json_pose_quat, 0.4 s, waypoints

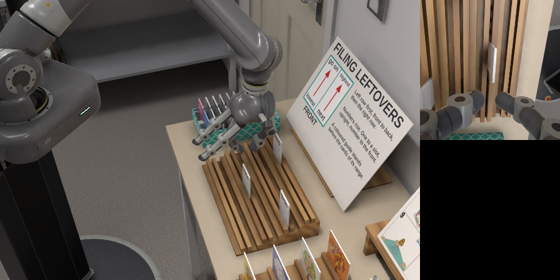R 488 312 958, -8 -8 -99, -66 -75 11, 12, tips 0 -19 175, 30 125 157, 0 17 178, -30 125 157. Base. Camera 1039 -619 1946, -43 61 -67, 84 54 -5
{"arm": {"position": [0.488, 0.312, 0.958], "rotation": [0.050, 0.934, -0.352, -0.022], "gripper": 0.012, "thumb": [0.000, -0.019, 0.175], "index": [0.030, 0.125, 0.157], "middle": [0.000, 0.017, 0.178], "ring": [-0.030, 0.125, 0.157]}, "base": [0.000, 0.000, 0.000]}

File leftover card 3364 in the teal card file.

{"arm": {"position": [0.502, 0.284, 0.913], "rotation": [0.047, 0.935, -0.352, -0.018], "index": [0.030, 0.124, 0.157], "middle": [0.000, 0.016, 0.178], "ring": [-0.030, 0.124, 0.158]}}
